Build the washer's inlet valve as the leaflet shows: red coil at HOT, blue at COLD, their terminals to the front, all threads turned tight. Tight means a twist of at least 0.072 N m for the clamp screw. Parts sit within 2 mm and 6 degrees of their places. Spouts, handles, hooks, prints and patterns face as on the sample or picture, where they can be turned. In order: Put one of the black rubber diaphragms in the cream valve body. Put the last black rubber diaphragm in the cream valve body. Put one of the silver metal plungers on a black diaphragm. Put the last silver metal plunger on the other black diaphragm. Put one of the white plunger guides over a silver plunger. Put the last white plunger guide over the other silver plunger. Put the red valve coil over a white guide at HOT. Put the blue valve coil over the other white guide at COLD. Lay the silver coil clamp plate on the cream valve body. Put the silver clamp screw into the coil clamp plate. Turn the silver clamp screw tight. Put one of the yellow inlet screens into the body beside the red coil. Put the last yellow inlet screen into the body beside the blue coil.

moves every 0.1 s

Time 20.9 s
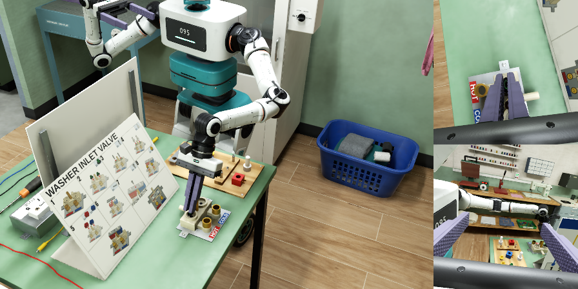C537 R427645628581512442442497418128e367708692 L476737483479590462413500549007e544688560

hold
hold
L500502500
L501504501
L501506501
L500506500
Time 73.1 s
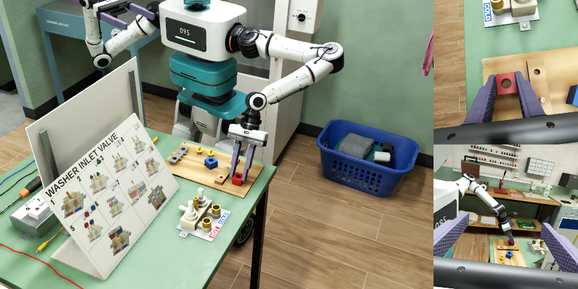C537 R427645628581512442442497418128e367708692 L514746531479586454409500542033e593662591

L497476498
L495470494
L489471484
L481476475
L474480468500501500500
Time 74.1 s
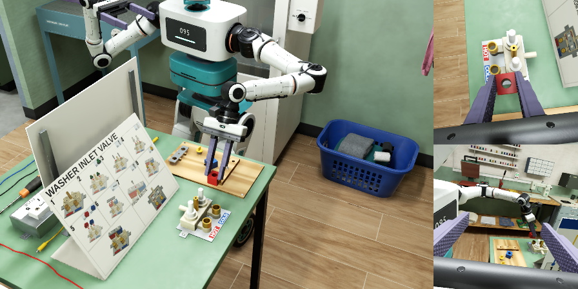C537 R427645628581512442442497418128e367708692 L493723504478587455410500544033e573672570

L470483462e462503477
L471485463e461503480
L474491467
L479499473
L487509483
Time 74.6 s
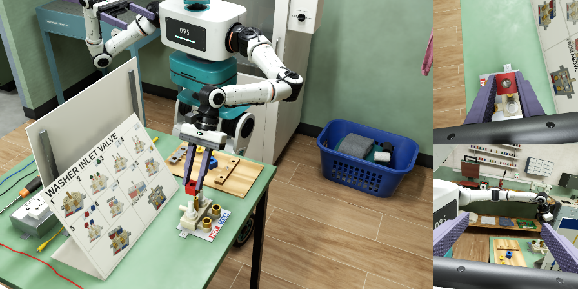C537 R427645628581512442442497418128e367708692 L478717485478587455410500544033e552673559

L495515492499501501500
L499514497
L501509499
hold
L500501500
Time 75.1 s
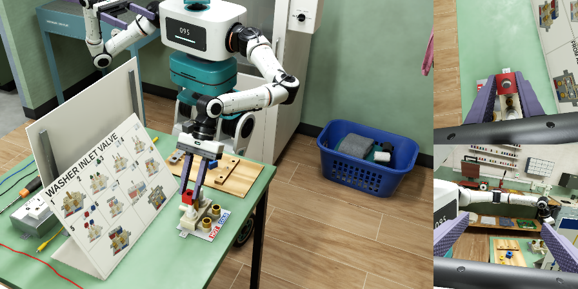C537 R427645628581512442442497418128e367708692 L476723483477586455411500545033e551675559

hold
hold
L501502501500499500500
L502504501
L502506501500499499500
L501508501
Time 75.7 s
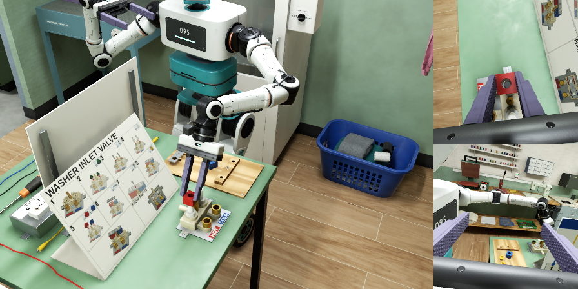C537 R427645628581512442442497418128e367708692 L477725483478586454410500543033e551675559

L499513500
L500516500
L500517500
L500516500
L500511500
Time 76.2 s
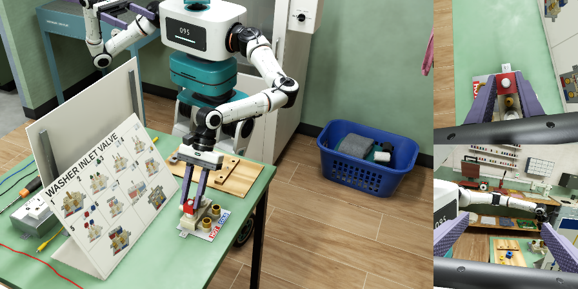C537 R427645628581512442442497418128e367708692 L476733483479586454410501543033e551678559

L500506500
L500503500
hold
L500502500500500500500
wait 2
L500501500
L500500500500500500510
hold
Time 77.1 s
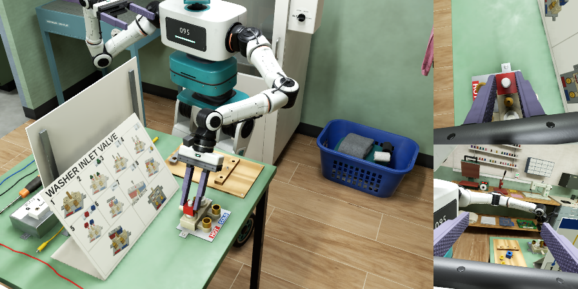C537 R427645628581512442442497418128e367708692 L476734483478586454410500543033e551679560

hold
hold
hold
hold
L500499500
L500494500
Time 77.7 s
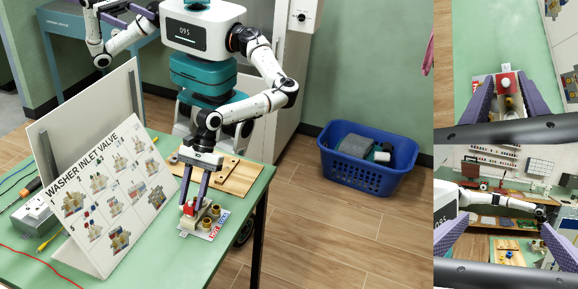C537 R427645628581512442442497418128e367708692 L477734483478586454410500543043e551679560

L500486500500500500509
L500477502500502500500
L501473507501505499500
L502479517503513498500
L503490527505521497500
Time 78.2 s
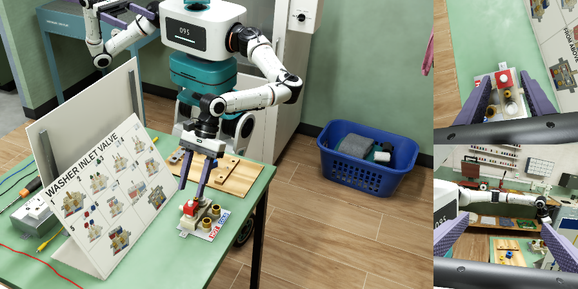C537 R427645628581512442442497418128e367708692 L477723489474588460417501556052e553675560

L505500535506528496500
L506506540507532494500
L506508542506533493500
L507508543505533493500
L509508543504533492500
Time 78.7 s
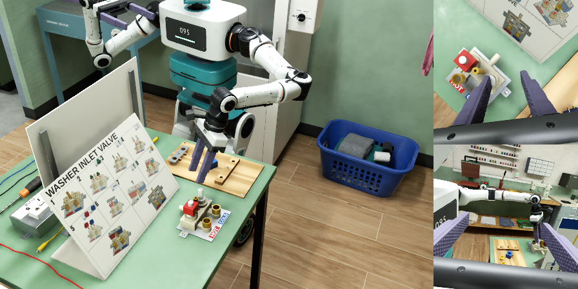C537 R427645628581512442442497418128e367708692 L481726511469594488464501593052e561674563

L509508542503534491500
L509508541502534491500
L509508541501533491500
L510508540500533491500e503496501
L510507539499533491500
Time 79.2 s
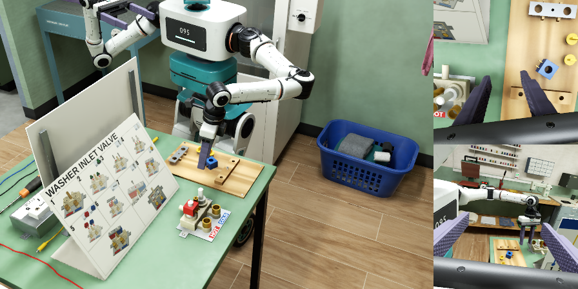C537 R427645628581512442442496418128e367708692 L486730534484599504528501596052e564673564

L510507538498533492500
L510508537497533492500
L510510535496531493500
L508512531496527494500
L506516521497519496500
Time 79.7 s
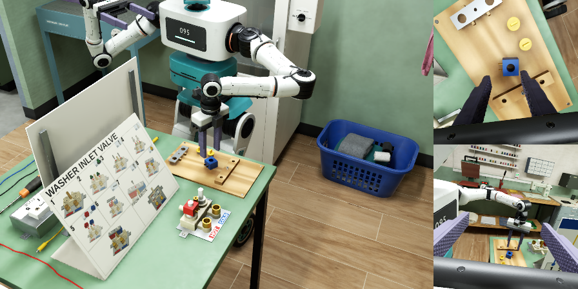C537 R427645628581512442442497418128e367708692 L491736553499600501576500565052e565674565

L503520512498511498500
L501516505500505500500
L500510502
L500505500500500500500
hold
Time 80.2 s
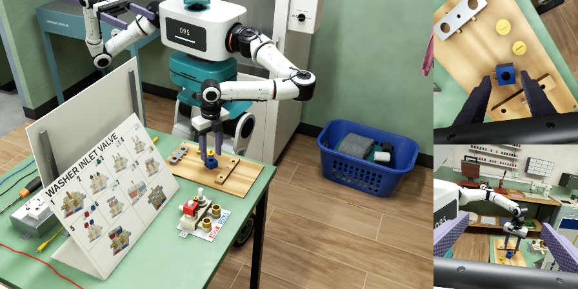C537 R427645628581512442442497418128e367708692 L491742555500600500580500560052e566675566

hold
hold
L500503500
L500507500
L500511500
L500513500
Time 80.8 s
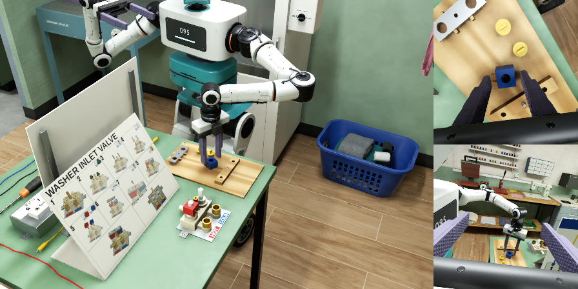C537 R427645628581512442442497418128e367708692 L491746555500600500580500560052e566676566

L500510500
L500506500
hold
hold
L500500500500499500476
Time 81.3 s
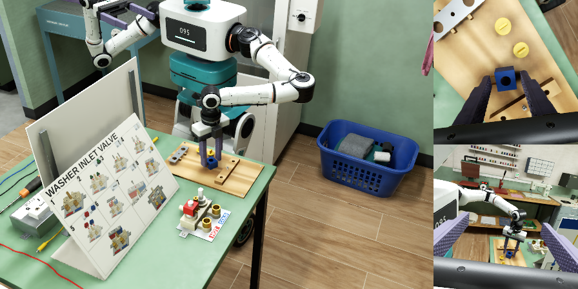C537 R427645628581512442442497418128e367708692 L491748555500600500580500560052e566677566

hold
hold
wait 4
L500500500500500500492
hold
hold
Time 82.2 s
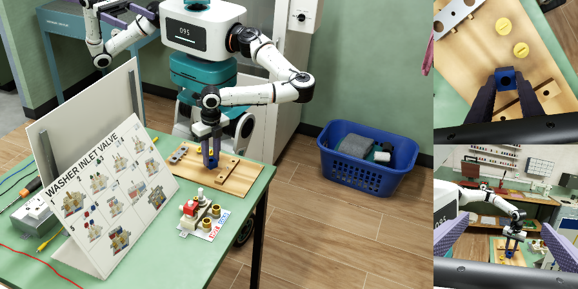C537 R427645628581512442442497418128e367708692 L491748555500600500579500561033e566677566

L500494499
L500488498500498500500
L499482492500491500500
L497480484500483500500
L496481476500475500500
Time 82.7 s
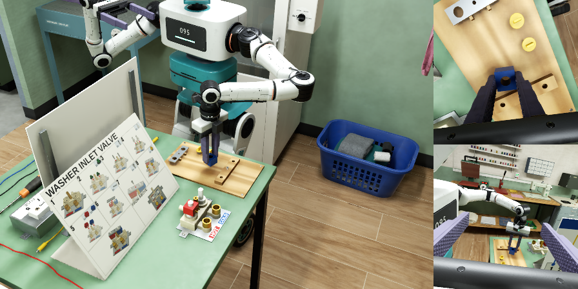C537 R427645628581512442442497418128e367708692 L491740550500600501567500575033e565676565

L496484471500469500500
L496486468499467500500
L496487468499467500500e486496493
L496486467499466500500e486494493
L495486468500466500500
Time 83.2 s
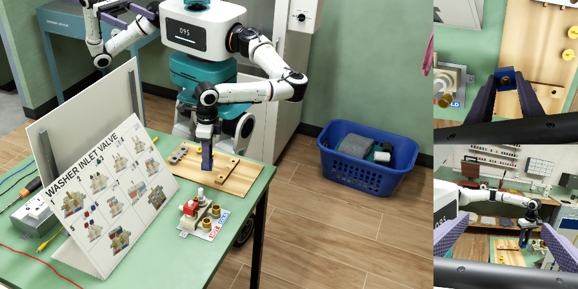C537 R427645628581512442442497418128e367708692 L488732532500600501508499600033e558674561

L496487468500467500500
L496487467499467500500
L496486467499466499500
L495486468499466499500
L495486468499466500500
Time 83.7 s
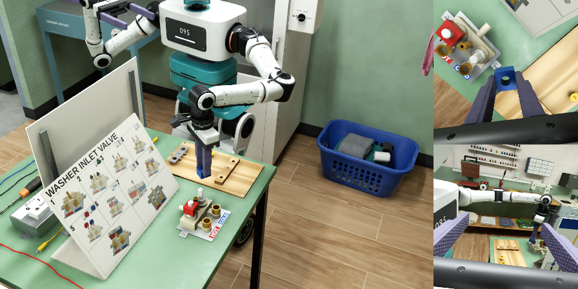C537 R427645628581512442442497418128e367708692 L486725514500600501446499584033e547672557

L496487468499467500500
L497489469499469500500
L496493473499471500500
L497501480499479499500
L498508488499488499500
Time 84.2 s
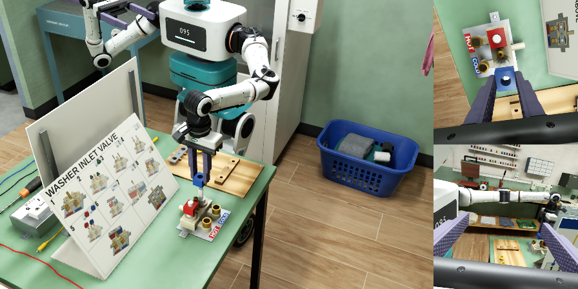C537 R427645628581512442442497418128e367708692 L484722500500600501412500547033e533668555

L499509494499495500500
L500507498
L500504500
L500501500500500500500
hold
hold
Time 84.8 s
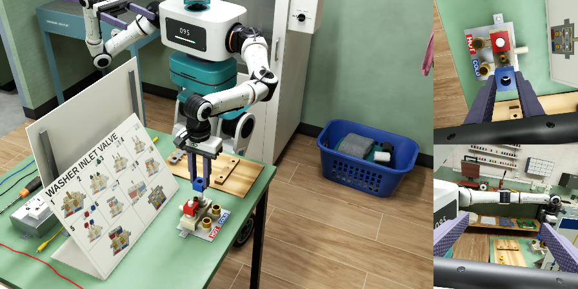C537 R427645628581512442442497418128e367708692 L484724499500600500410500544033e532670555

L501502501499499500500
L501504502
L501506501
L500508500
L500512500
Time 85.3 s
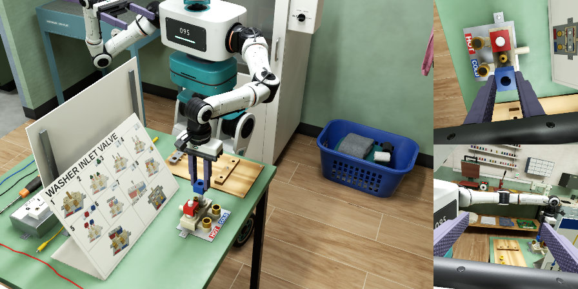C537 R427645628581512442442497418128e367708692 L484728500500600500410500544033e534671555

L500516500
L501517500
L500516500
L500511500
L500506500
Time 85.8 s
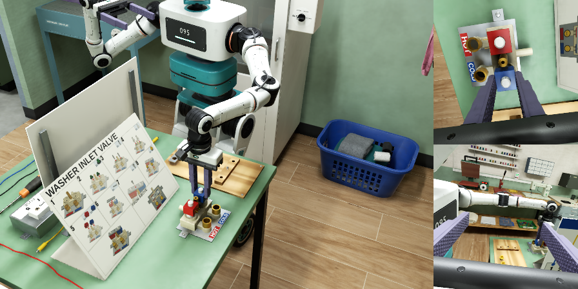C537 R427645628581512442442497418128e367708692 L484735500500600500410500544033e534674556

L500502500
hold
hold
L499501500
L499500499500500500510
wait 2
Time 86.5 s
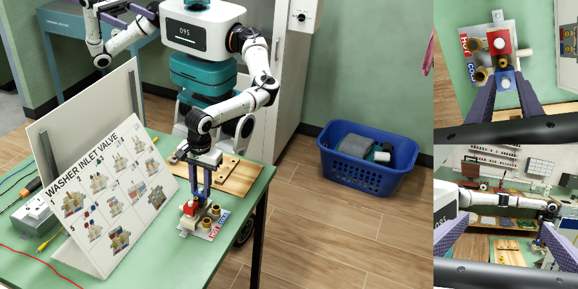C537 R427645628581512442442497418128e367708692 L484735499500600500410500544034e534675556

hold
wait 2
L500499500
L500494500
L500486501500500500503
L499477503499500500500
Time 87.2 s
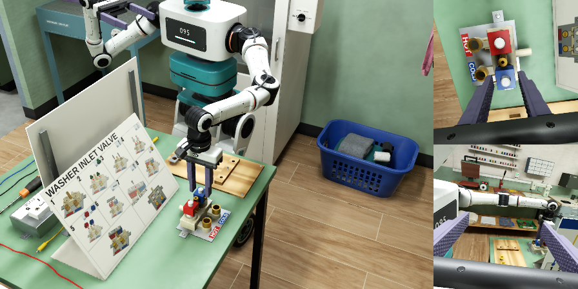C537 R427645628581512442442497418128e367708692 L484733499500600499410500544043e534673555

L497474507498500501500
L493482518497500502500
L490494530495500502500
L487505539493500503500
L485511544492500505500
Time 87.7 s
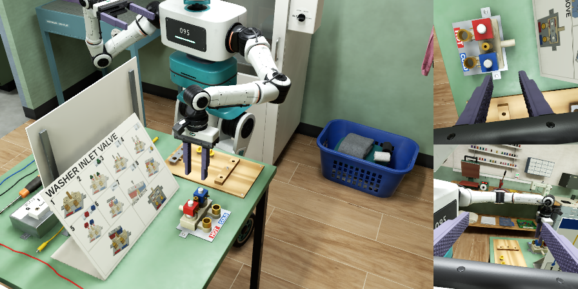C537 R427645628581512442442497418128e367708692 L480726512497599490410501544046e545673557

L484514547492500505500
L484514547492500504500
L483514547493500504500
L483514547493501505500
L484513547492501505500e500506501
